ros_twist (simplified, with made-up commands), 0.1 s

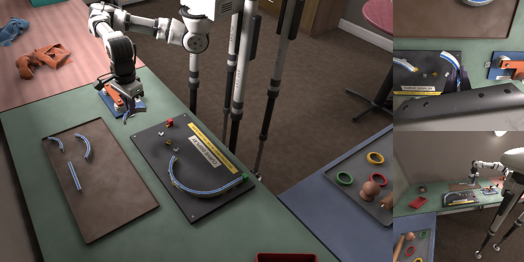R 629 128 138, 1 1 -100, 14 -99 -1, 8. Base. Camera 971 872 809, -47 -55 -70, -77 64 1

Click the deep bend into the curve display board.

twist: {linear: {x: -0.067, y: 0.089, z: -0.040}, angular: {x: -0.01, y: 0.00, z: 1.27}}
gripper: {position: 0.000}
cmd_vel: {linear: {x: 0.000, y: 0.000}, angular: {z: 0.00}}
